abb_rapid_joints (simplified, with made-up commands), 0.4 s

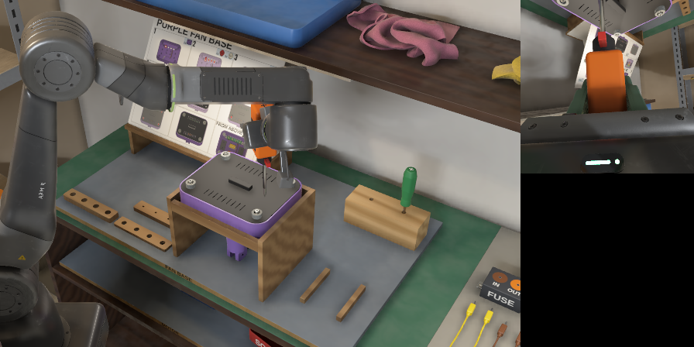R joints 76 29 70 56 87 -99, 327 -449 1179, 79 23 -56, -29 96 -1, 42. Torso joints 482. Camera -757 -458 1908, 79 1 -61, 1 -100 -1
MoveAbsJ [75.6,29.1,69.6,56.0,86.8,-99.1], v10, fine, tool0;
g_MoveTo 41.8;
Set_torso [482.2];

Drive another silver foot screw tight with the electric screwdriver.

MoveAbsJ [77.8,27.3,74.4,56.0,86.1,-102.1], v80, fine, tool0;
g_MoveTo 31.6;
